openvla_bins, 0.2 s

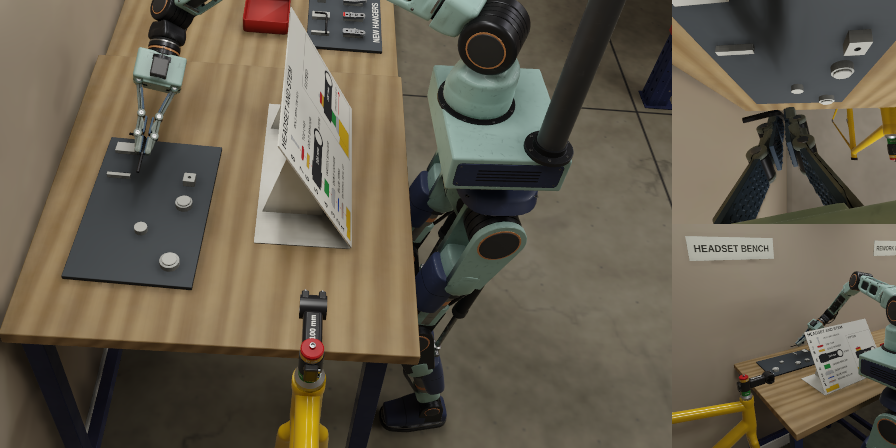R -377 -157 1504, -17 98 -13, 95 20 23, 5. Base. Camera 1167, 8 -66 -75

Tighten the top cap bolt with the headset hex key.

149 141 100 146 82 114 0 128 128 128
